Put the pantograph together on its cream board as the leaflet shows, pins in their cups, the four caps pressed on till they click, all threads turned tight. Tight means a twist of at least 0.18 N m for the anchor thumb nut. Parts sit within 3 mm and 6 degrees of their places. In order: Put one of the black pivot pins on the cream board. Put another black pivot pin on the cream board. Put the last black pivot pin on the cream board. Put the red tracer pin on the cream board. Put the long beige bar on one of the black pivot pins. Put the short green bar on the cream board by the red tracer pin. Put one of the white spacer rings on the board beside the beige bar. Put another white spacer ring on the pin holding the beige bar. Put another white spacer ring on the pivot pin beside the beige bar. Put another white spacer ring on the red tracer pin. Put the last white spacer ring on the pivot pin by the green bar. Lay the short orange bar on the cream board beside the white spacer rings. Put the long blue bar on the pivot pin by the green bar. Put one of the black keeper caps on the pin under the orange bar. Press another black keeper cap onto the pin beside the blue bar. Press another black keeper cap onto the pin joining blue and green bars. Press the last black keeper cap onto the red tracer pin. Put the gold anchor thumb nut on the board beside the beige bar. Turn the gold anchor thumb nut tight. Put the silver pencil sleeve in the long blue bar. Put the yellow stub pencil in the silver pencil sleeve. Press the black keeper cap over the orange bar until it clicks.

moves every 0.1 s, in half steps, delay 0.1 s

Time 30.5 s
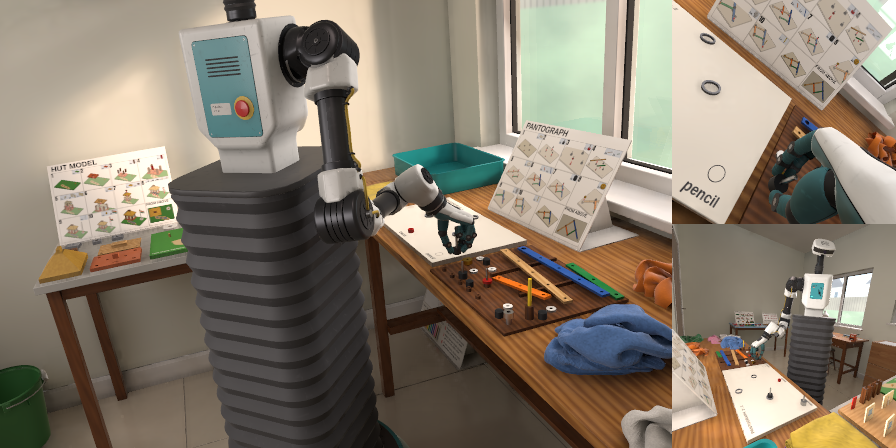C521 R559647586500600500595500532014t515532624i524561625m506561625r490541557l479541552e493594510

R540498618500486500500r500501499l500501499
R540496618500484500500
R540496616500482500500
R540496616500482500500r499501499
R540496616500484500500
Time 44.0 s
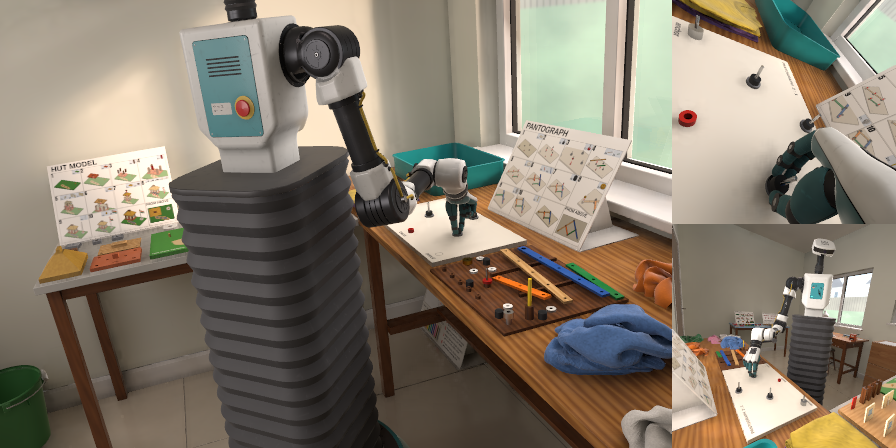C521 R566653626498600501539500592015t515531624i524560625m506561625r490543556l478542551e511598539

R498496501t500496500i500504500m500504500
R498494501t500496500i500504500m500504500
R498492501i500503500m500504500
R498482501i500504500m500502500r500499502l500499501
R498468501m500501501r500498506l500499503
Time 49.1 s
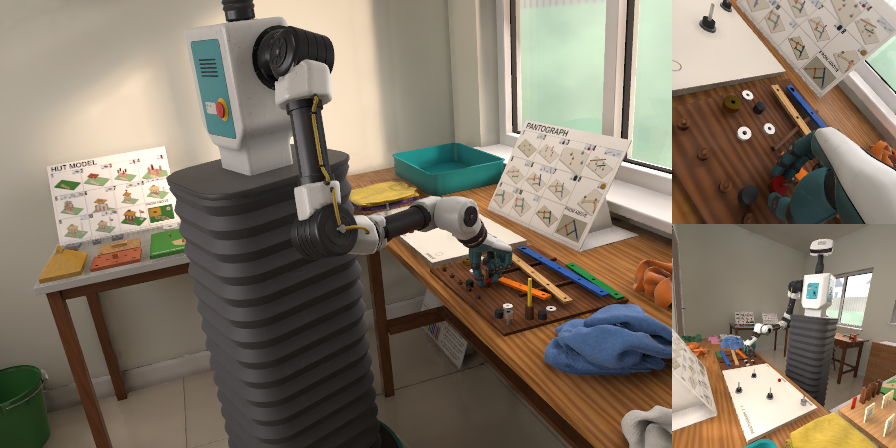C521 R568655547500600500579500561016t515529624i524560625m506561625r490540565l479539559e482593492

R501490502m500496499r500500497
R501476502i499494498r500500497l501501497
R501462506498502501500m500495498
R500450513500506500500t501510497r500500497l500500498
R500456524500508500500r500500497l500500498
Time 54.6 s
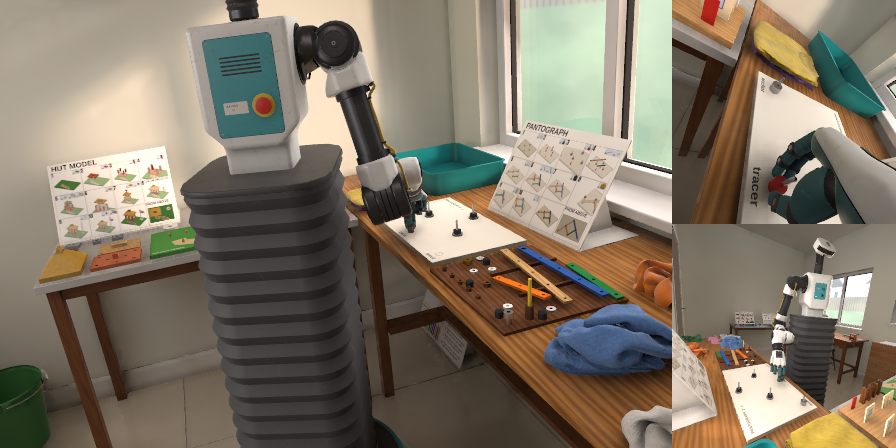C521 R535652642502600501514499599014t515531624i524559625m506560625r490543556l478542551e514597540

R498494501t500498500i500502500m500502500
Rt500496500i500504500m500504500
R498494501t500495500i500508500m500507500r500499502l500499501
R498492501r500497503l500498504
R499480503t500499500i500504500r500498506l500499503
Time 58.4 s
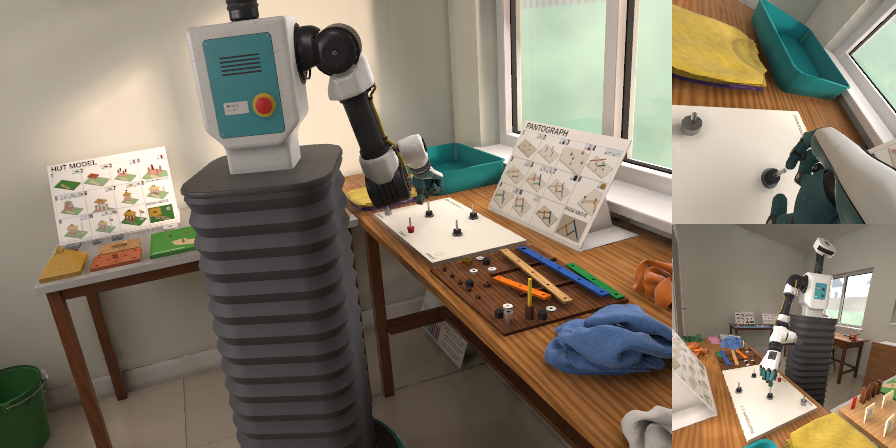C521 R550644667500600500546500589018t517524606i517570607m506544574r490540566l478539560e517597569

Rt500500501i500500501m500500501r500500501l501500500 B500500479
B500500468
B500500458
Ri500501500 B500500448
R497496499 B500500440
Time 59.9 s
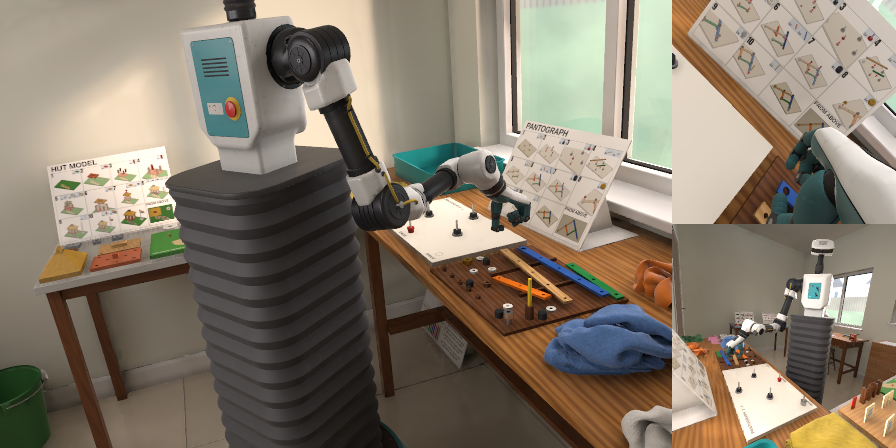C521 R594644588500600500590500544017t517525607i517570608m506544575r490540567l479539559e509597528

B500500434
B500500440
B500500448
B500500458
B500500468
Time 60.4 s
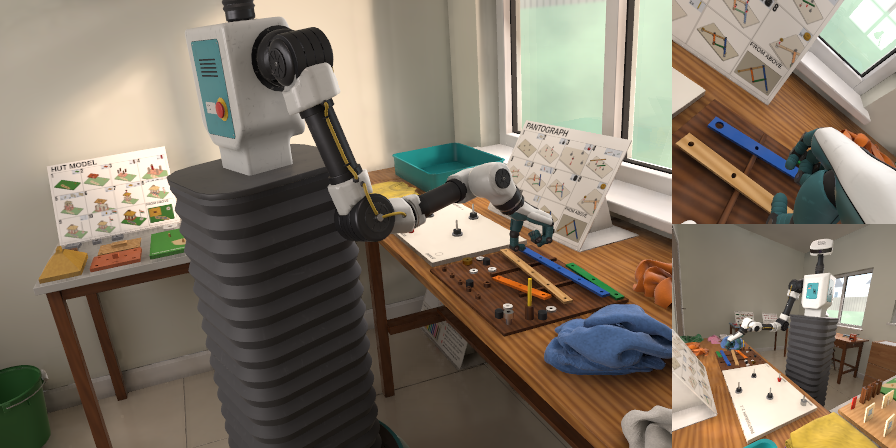C521 R597644552500600500598500521017t517525607i517570608m506544575r490540567l479539559e499597514

B500500478
B500500489
hold
hold
R499518507 B500500500
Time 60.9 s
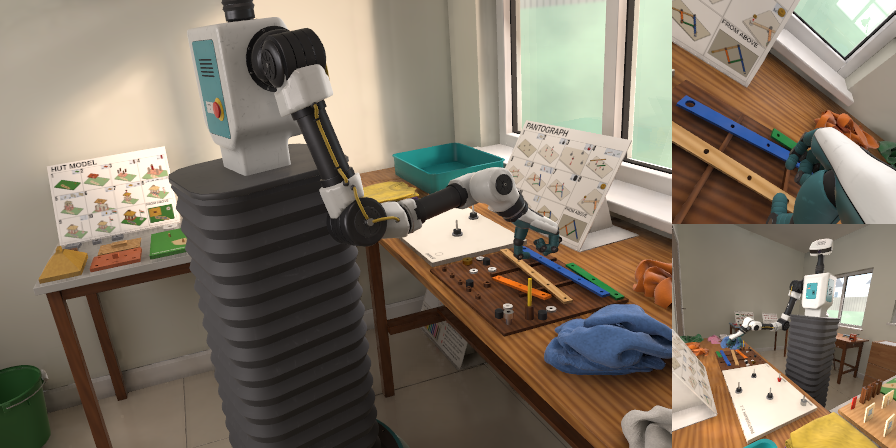C521 R596644544500600500599500515017t517525607i517570608m506544575r490540567l479539559e497597512

R500538513500498500500
R500552520500496500500
R502552519
R501546515
R500538509502498499500t501505500i501495500
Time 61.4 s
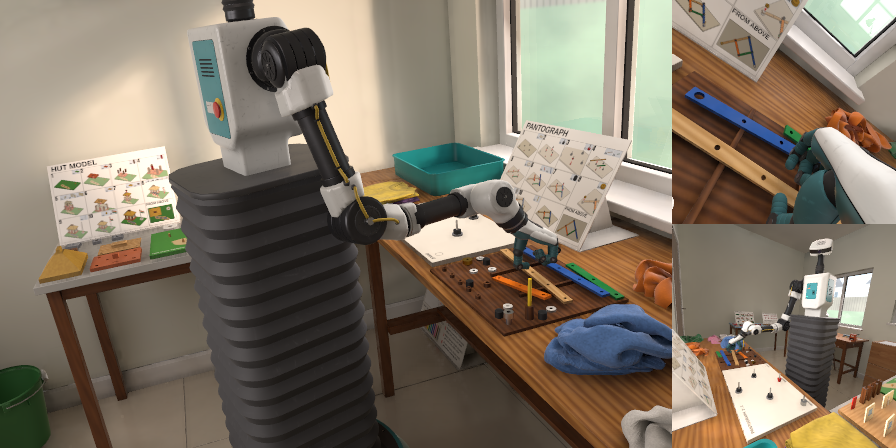C521 R597654547500600500599500517017t517525607i517570608m506544575r490540567l479539559e497598517

R498522505
R499508503i500495500
Ri500495500
Ri500495500
Rt500502500i501495500
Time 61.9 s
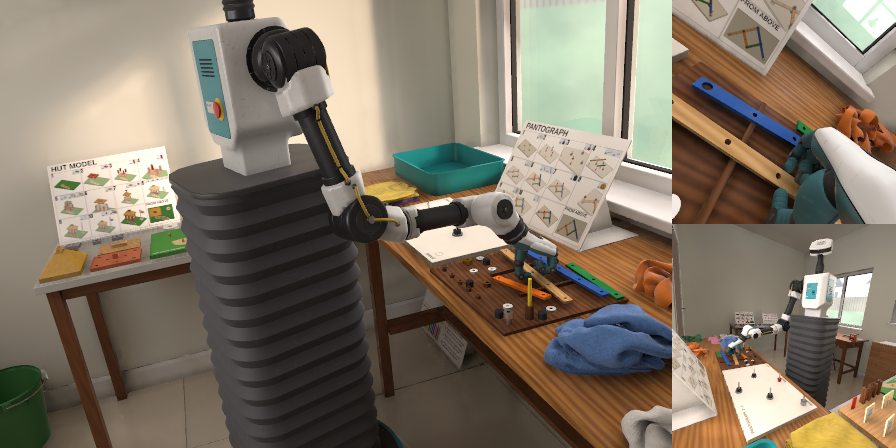C521 R597658548500600501598500518009t518529607i518563608m506544575r490540567l479539559e498598518

Rt499499499i500499499r500500499
Rt500502498i501497498m500500499l500500499
Rt500505497i501495497m500500497r500500497l500500497
Rt501507497i501493497r500500497
Rm500500497r500500497
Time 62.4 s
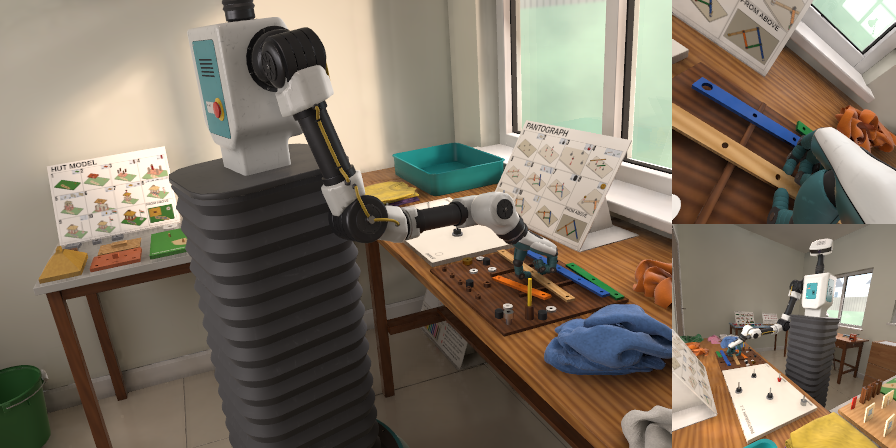C521 R597658548500600501598500518008t517530606i518561608m506544573r490540565l479539558e498598518

Rt501507498i501492497m500500497r500500497l501501498
R497496499t501507497m500500497r500500497l501501498
Rm500500497r500500497l501501498
Rm500500497r500500497l500500498
hold
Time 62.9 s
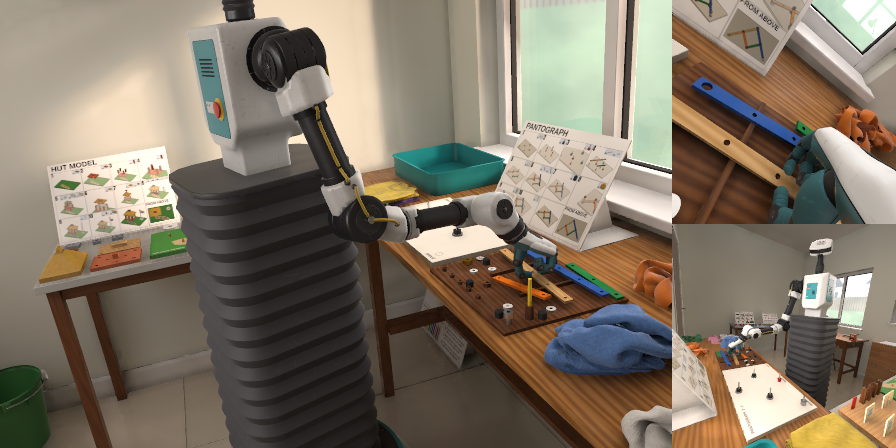C521 R596658548500600501598500518006t518531606i518561608m506544568r490540560l479540554e497598518

Rm500500497r500501497l500500498
hold
R498492501m500500497l500501498
R498480501
R498464501m500501498r500501499
R497446499500498500500
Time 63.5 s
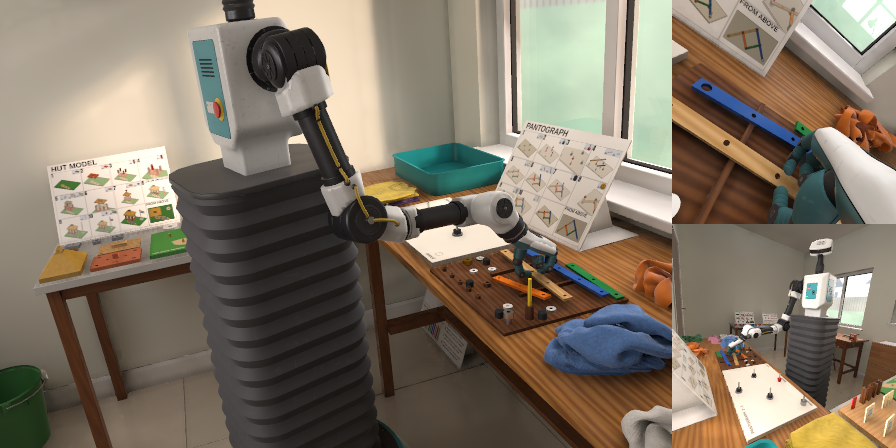C521 R596657548500600501598500518006t518531607i518561608m506544564r490541557l478541551e497598518

R502434504500494500500
R511424508500492500500t500507496r499502499
R521434517499492498500
R533458524499494498500
R531484523500496500500
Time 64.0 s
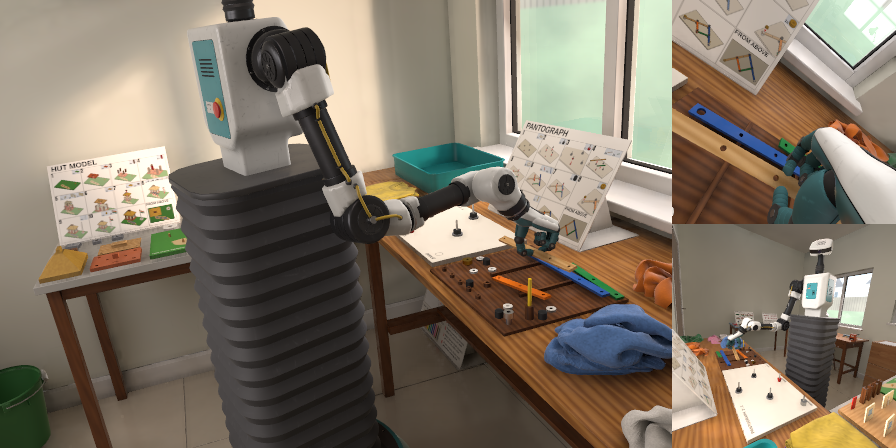C521 R598643549501600500598499522006t518531607i518560607m506545563r490543556l478541551e499597515

R520494515
hold
R498496501
hold
R496498500
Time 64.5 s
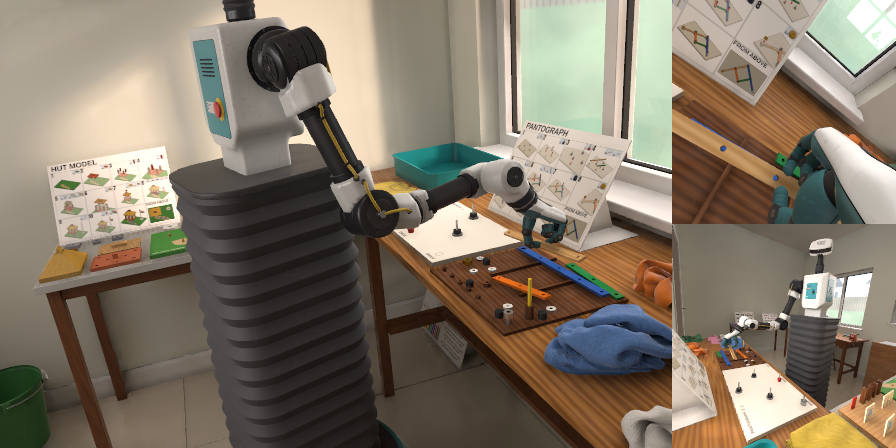C521 R603641552501600501597499524006t518531607i518560607m506545563r490543556l478541551e503596519

R492508497504502500500
R488520493507504501500
R481532487512506503500
R474540483515508504500
R473540484516508501500
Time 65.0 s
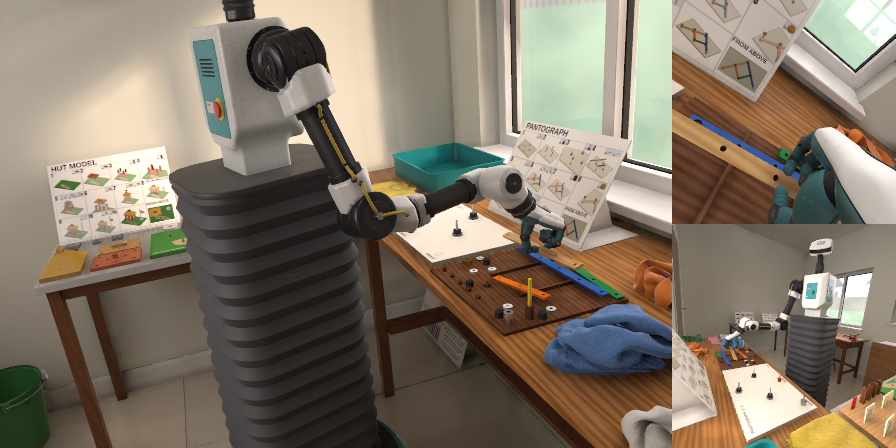C521 R600646550500600506598499521006t518531607i518560607m506545563r490543556l478541551e500597515

R475536485513508500500
R485530492507506501500
R495526498
R499522503
R498518501
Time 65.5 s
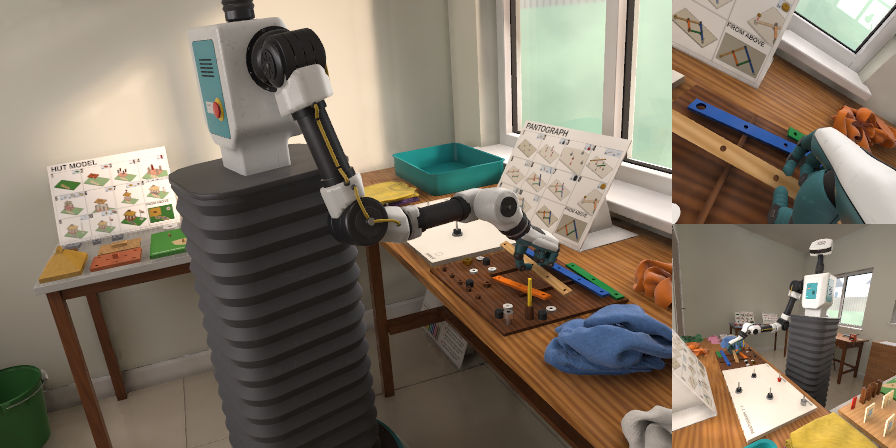C521 R597654548499599513599499516006t518531607i518560607m506545563r490543556l478541551e498597513

R498510501
R498506501t500506497i501495499
Rt500502499i500498500
Rt500499500i500501500
Rt500496500i499503499
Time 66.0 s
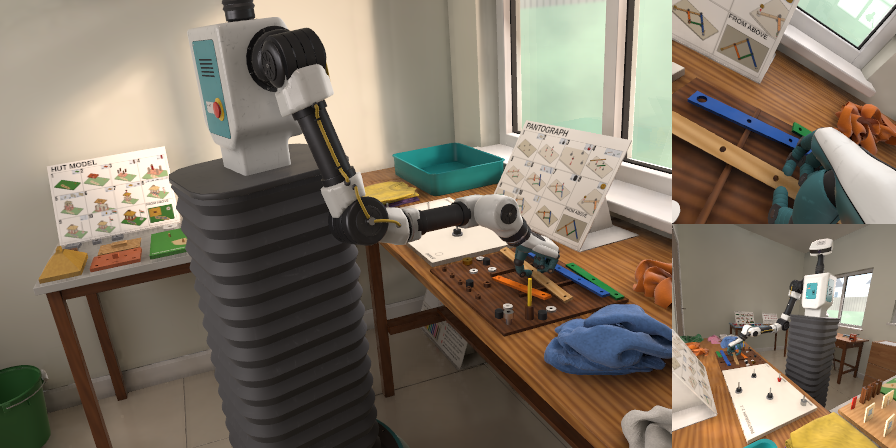C521 R596657548499599513599499516006t518531608i518560608m506545563r490543556l478541551e498597513

Rt500495500i499505499
Rt499492500i499509500m500499505r500498504l500500503
Rt499496500m500499506r500499503l500499503
Rt499498499m500500507r500498507l501498506
Rt500501499m500500506r500500504
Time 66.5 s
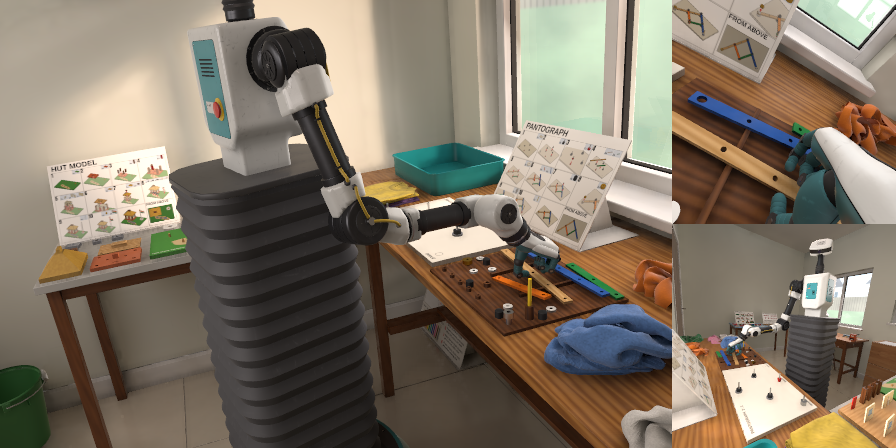C521 R597657548499599513599499516018t517523608i517569607m506544568r490542559l478541554e498597513

Rm500500505r500500504l500500503
Rm500499504r500500502l500500502
Rr500500502l500500502
Rm500500501
Rr500500501
R498498505496500500500r500499501
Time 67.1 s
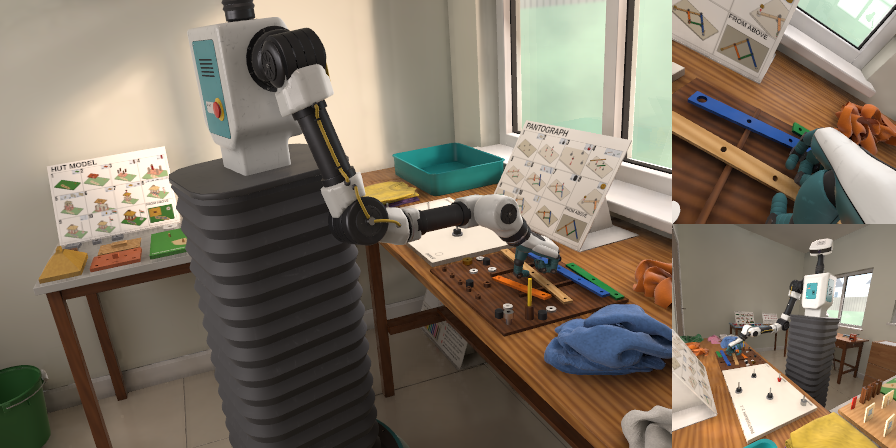C521 R597657548499599513599499516017t517524607i517570607m506543574r490541565l478539559e498597513

R497498512486498498500
R495500518479498499500r500499501
R494504516479498499500
R496506511486500498500t500505500i500495501
R497506504
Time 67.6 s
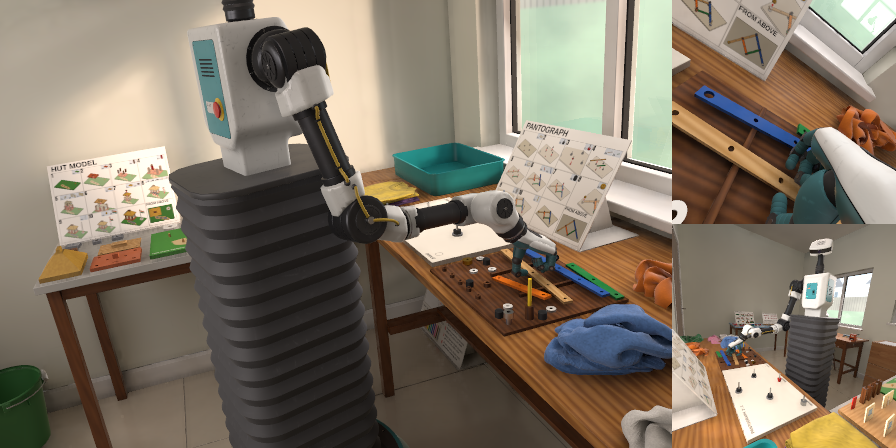C521 R596658550499600503599500517017t517524607i517570607m506544574r490540566l478539559e497598519

hold
Ri501494500
Rt500501500i501494500
Rt500501500i501494500
Rt500499499i500498498
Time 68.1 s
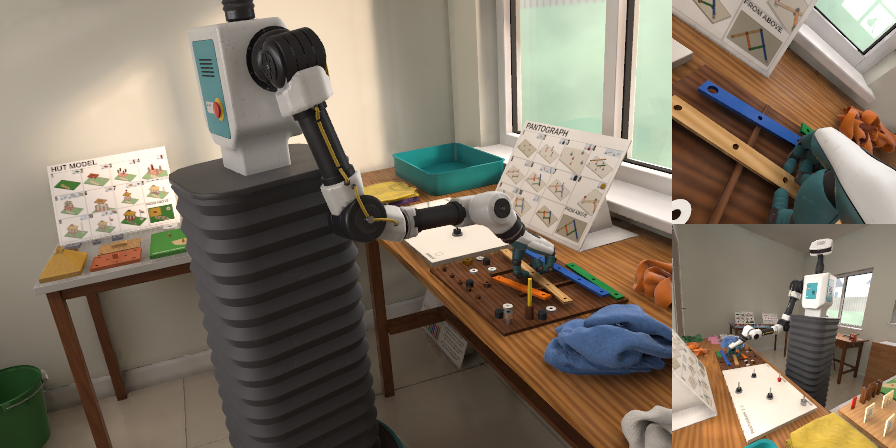C521 R596659550500600500599500517009t517529607i518562609m506544574r490540566l478539559e497598520

Rt500503498i500497497m500500499r500500499l501500499
Rt501506497i501494496m500500497r500500497l501500497
Rt501507497
R498486501t501507497i502492497m500500497r500500497
R498472501m500500497r500500497l501500498
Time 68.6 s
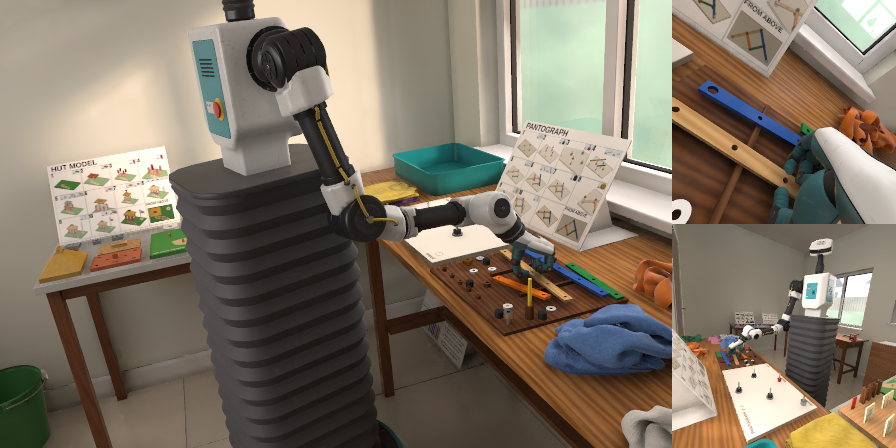C521 R596659550500600500599500517007t518531606i518561607m506544572r490540564l479540557e497598520

R498452501500498500500t500506498m500500497l501500498
R501440502500494500500i501491496m500500497r500500497l500500498
R505428506500492500500m500500497r500501497l500500498
R514428511500492500500
R527444520501492497500m500500497r500501497l500501498
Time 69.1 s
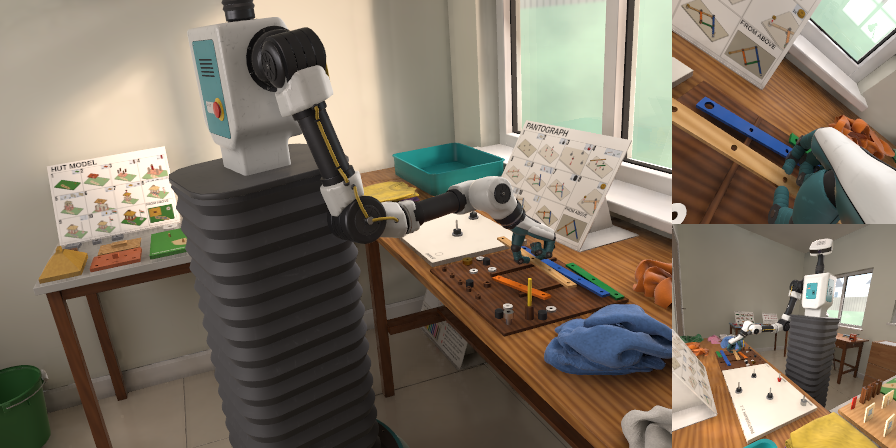C521 R596649550500600500598500520006t518532606i519561608m506544567r490540560l479540554e497598518

R533470524
R526490521500496500500
Rm500501498r500501499l500501499
hold
hold
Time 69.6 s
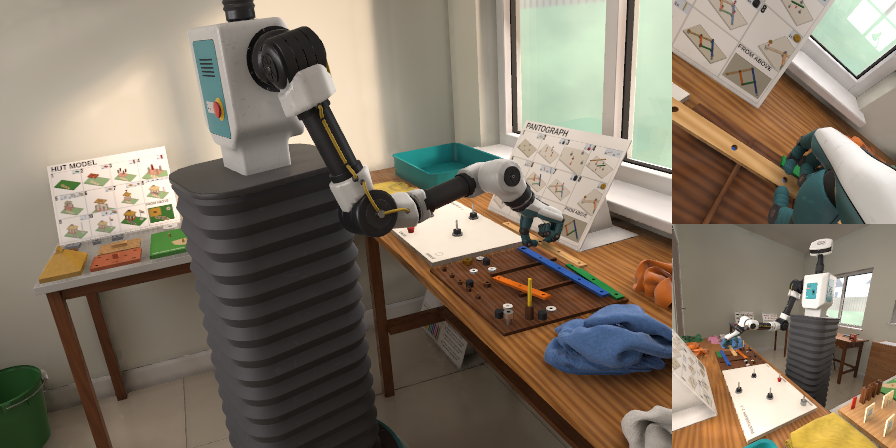C521 R602642554501600500597499524006t518532606i519561608m506544564r490541557l478541552e503596521

Rr499502499
hold
B500500502
B500500510
B500500520
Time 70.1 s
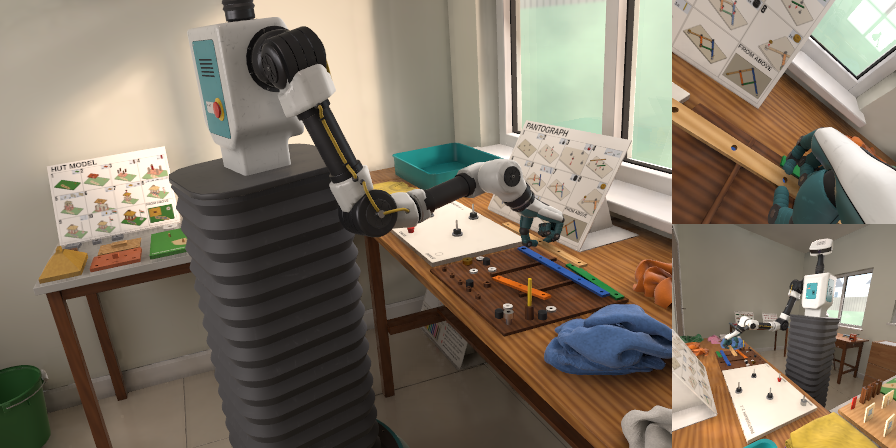C521 R602642554501600501597499524006t518532606i519561608m506545563r490543556l478541551e503596521

B500500531
B500500542
B500500552
B500500561
B500500568
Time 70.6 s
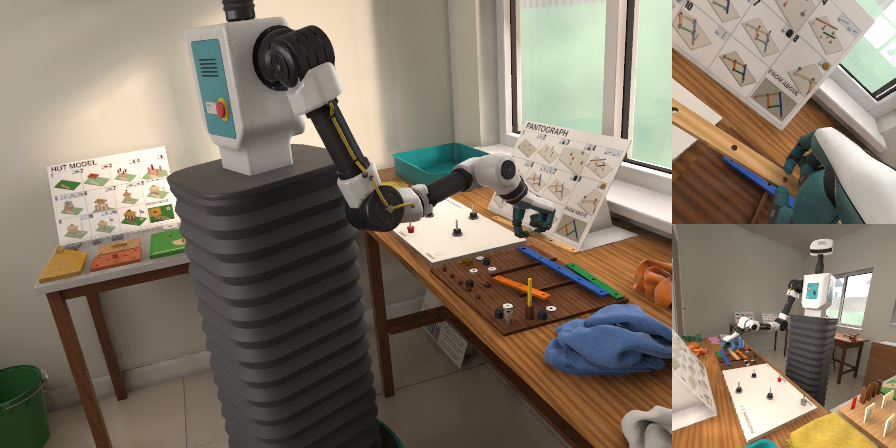C521 R601642573501600501593499536006t518532606i519561608m506545563r489543556l478541551e507596528

B500500574
B500500579
B500500581
B500500583
B500500583
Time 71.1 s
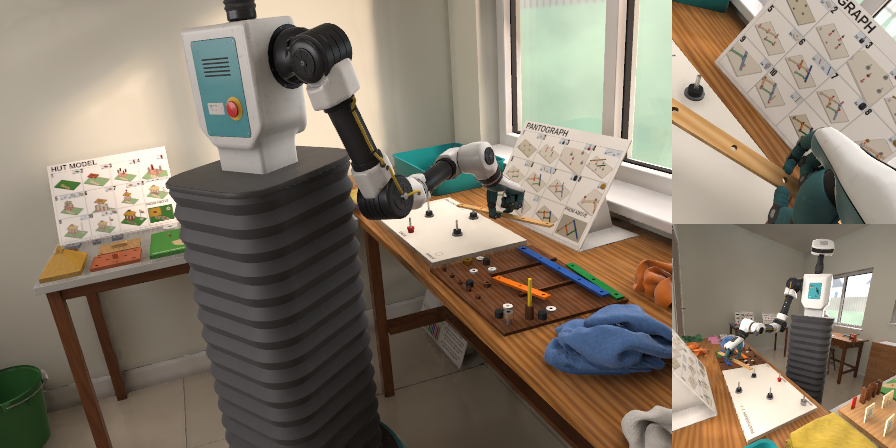C521 R591642617501600501579499562006t518532606i519561608m506545563r489543556l478541551e515596548

B500500581
B500500578
B500500574
B500500568
B500500561
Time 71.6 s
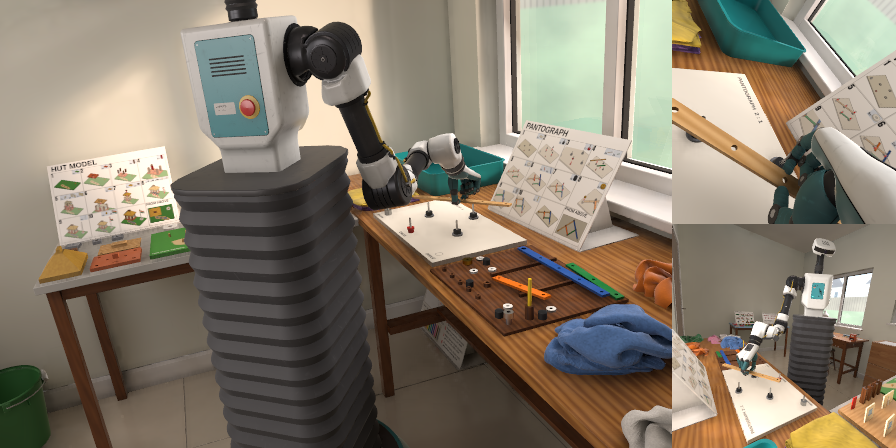C521 R572642651500600501560499580006t518532606i519561608m506545563r489543556l478541551e516596562

B500500552
B500500543
B500500532
B500500521
B500500510
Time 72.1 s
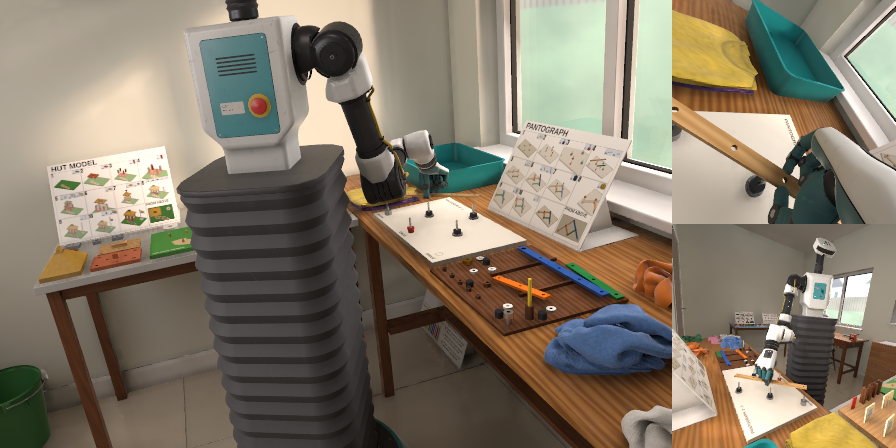C521 R554642671500600501545499589006t518532606i519561608m506545563r489543556l478541551e514596574

hold
hold
R505514496501504497500
R512528492500508496500
R509526491500508496500
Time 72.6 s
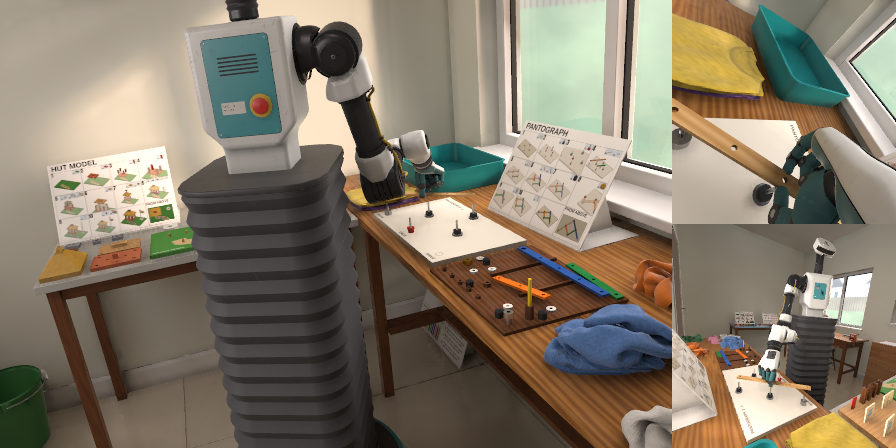C521 R552642672501600501544499590006t518532606i519561608m506545563r489543556l478541551e514596575

hold
hold
hold
hold
hold
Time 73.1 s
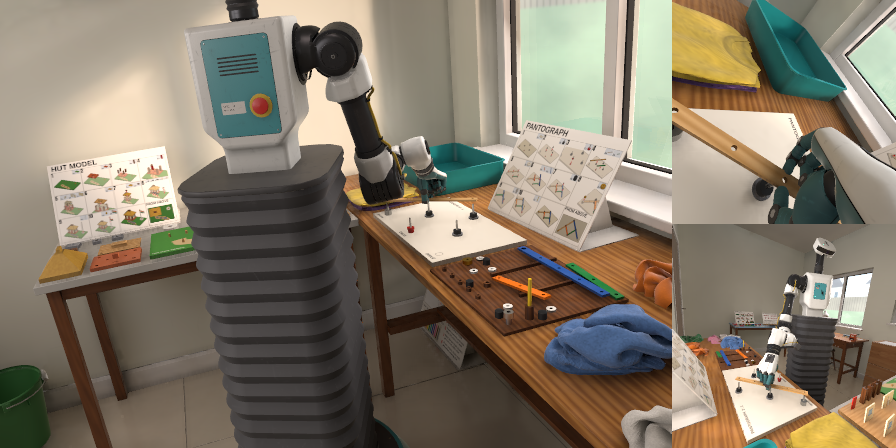C521 R554646671503600501547498588006t518532606i519561608m506545563r489543556l478541551e513596574

R498498501
hold
hold
hold
R498500501
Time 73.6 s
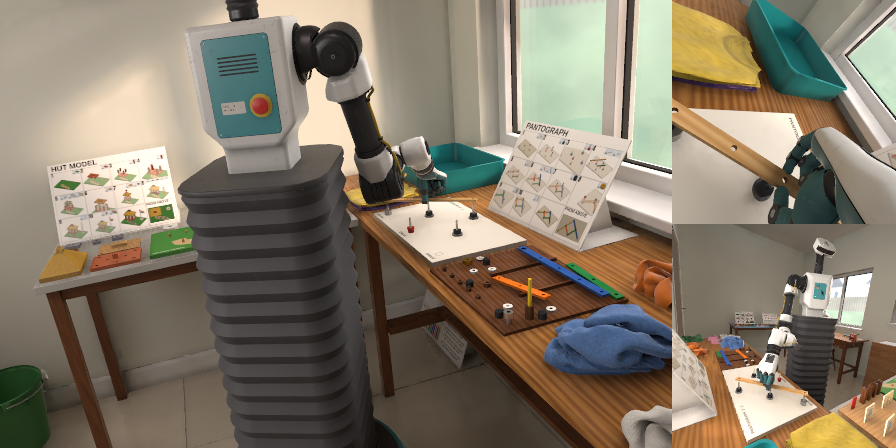C521 R554646671503600501547498588006t518532606i519561608m506545563r489543556l478541551e513596574

R498504501
R497510499
R497514499
R497512499
hold
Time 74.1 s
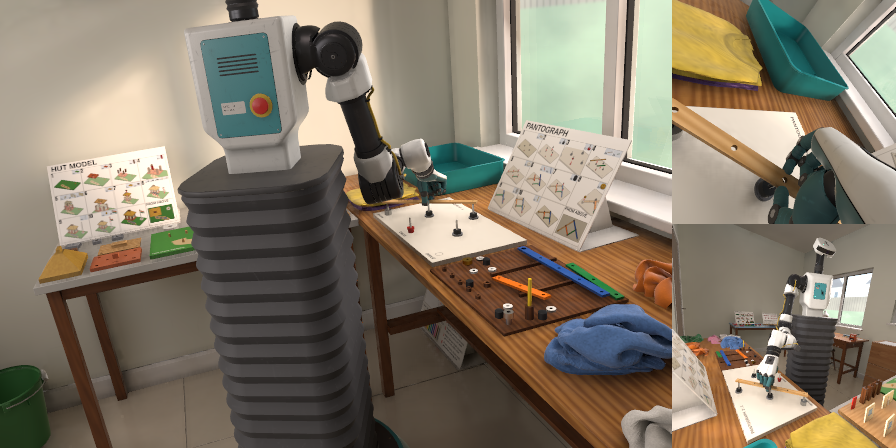C521 R554649671503600501547498588006t518532606i519561608m506545563r489543556l478541551e513596575

hold
hold
R497498499500498500500
hold
R499498498500500500500
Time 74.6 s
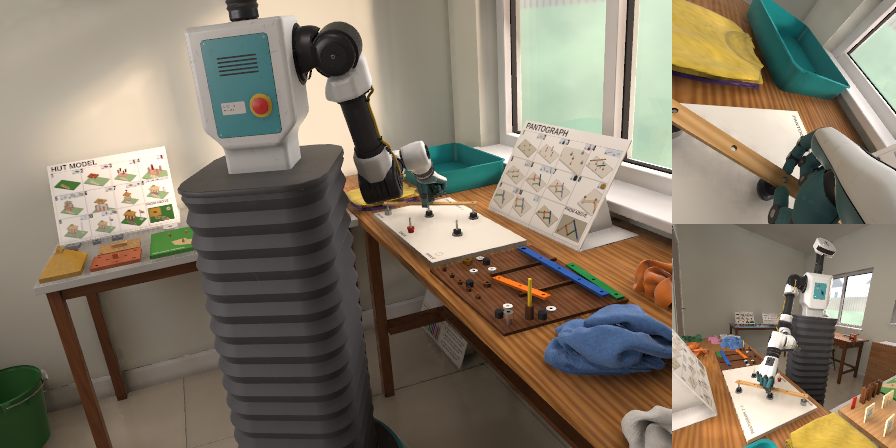C521 R554649672503600501547498588006t518532606i519561608m506545563r489543556l478541551e513596575

R499496498500504500500
R499496498500502500500
hold
hold
hold
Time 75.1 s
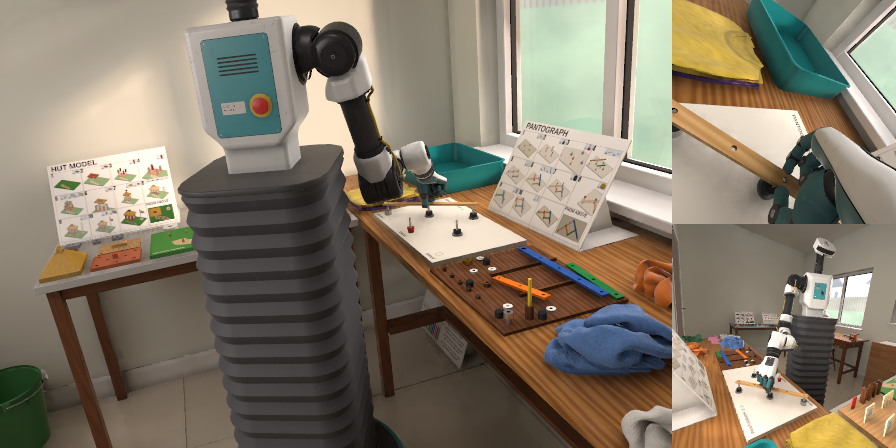C521 R554649671502600501547498588006t518532606i519561608m506545563r489543556l478541551e513596575

R498502501
R498506501
R498512501501500502500
R497516499502500504500
R499518498502500504500
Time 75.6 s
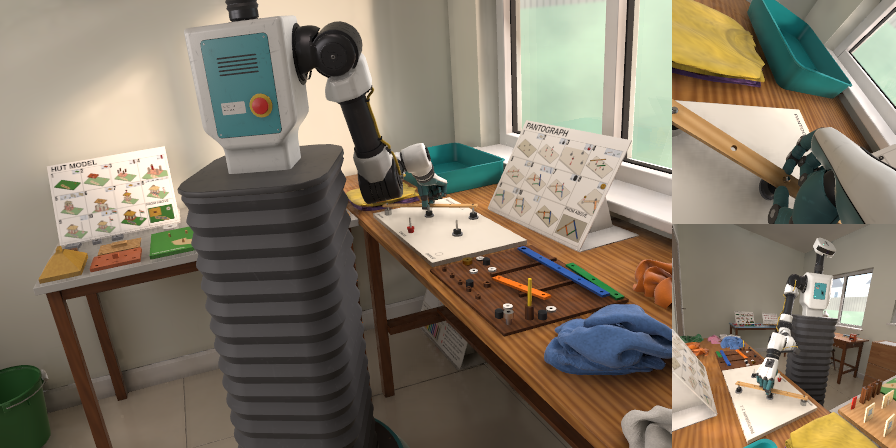C521 R554652672501600501547498588006t518532606i519561608m506545563r489543556l478541551e513596575

R499516498t501504498i501493497
Rt500502499i500498499
Rt500499500i500501500
R497496499t500497500i500503500
Rt500494500i500504499
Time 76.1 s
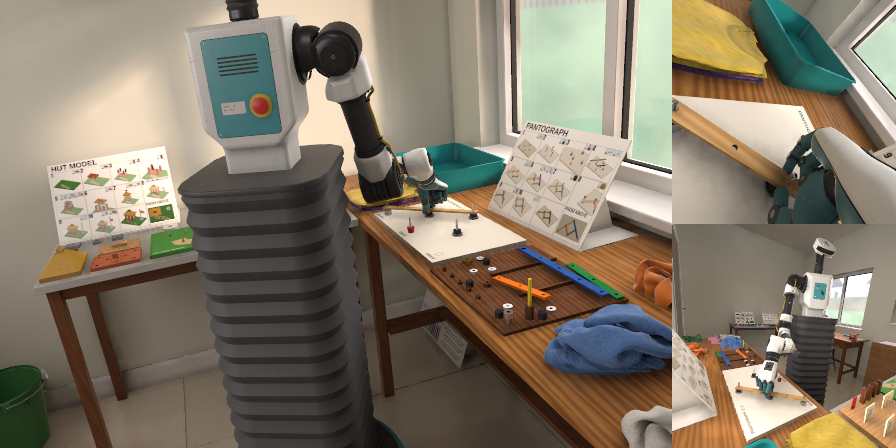C521 R554654672500600502547498588009t518530607i518563609m506545563r489543556l478541551e513596575

Rt499494501i499506499m500499505r500498504l500499502
Rt499497500i499504499m500498507r500499503l501498505
Rm500498508r500498507l500499504
Rt500501499m500500506r500500504
Ri500499500m500501504r500500504l500500502
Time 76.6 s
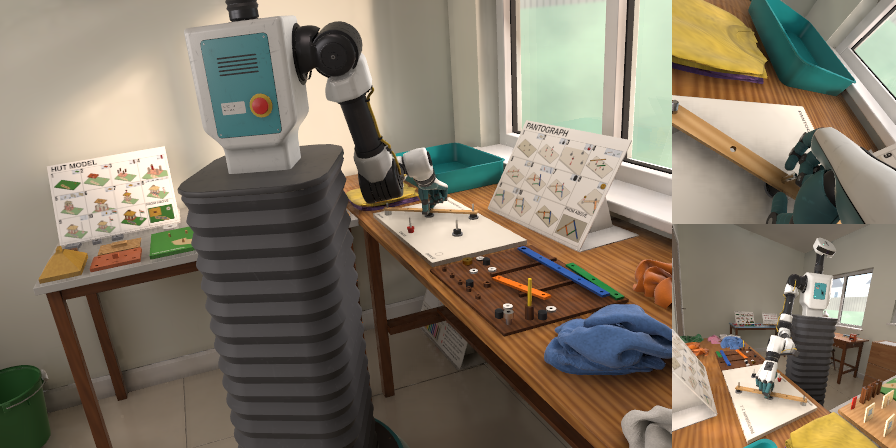C521 R554654672500600502547498588015t517525607i517568607m506542571r490541561l478540555e513596575

R497494499t500501500r500500502
R497490499m500500502r500500502l501500502
R499478498t500498500i500502500m500500501r500500502l501500502
R499458498t500498500
R516448492500502500500r500499501
